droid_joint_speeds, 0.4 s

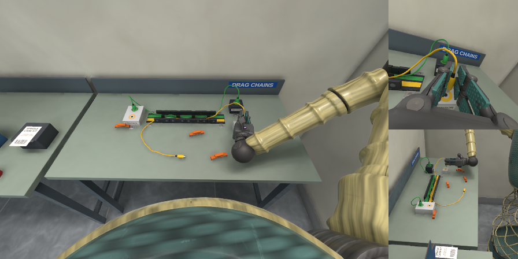R joints 110 49 29 138 -7 102 134, 647 -324 107, 92 -36 -15, -36 -93 0, 14. Torso joints 623. Base. Head -8 50. Camera 127 -11 668, 64 -9 -76, -14 -99 0

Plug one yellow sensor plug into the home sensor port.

[-0.08, -0.05, -0.02, -0.05, -0.15, 0.13, 0.03, 1.00, 0.000, 0.000, 0.000, 0.000, 0.00, 0.00]
